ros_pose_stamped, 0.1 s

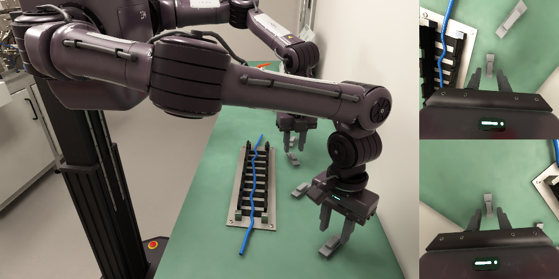R 603 -217 54, 0 0 -100, -76 65 0, 35. L 540 116 54, 0 0 -100, 97 25 0, 35. Base. Camera 454 -666 524, -20 85 -49, 98 20 -6
right_pose: {position: {x: 0.6029, y: -0.2170, z: 0.0537}, orientation: {x: -0.420, y: 0.908, z: -0.002, w: 0.000}}
right_gripper: {position: 0.0351}
left_pose: {position: {x: 0.5401, y: 0.1163, z: 0.0536}, orientation: {x: 0.611, y: 0.792, z: 0.001, w: 0.001}}
left_gripper: {position: 0.0352}
base: {forward: 0.0000, left: 0.0000, turn_left: 0.000}

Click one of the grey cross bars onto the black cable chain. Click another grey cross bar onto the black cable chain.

right_pose: {position: {x: 0.6049, y: -0.2173, z: 0.0365}, orientation: {x: -0.426, y: 0.905, z: -0.002, w: 0.000}}
left_pose: {position: {x: 0.5426, y: 0.1168, z: 0.0357}, orientation: {x: 0.598, y: 0.802, z: 0.001, w: 0.000}}
base: {forward: 0.0001, left: -0.0001, turn_left: 0.000}
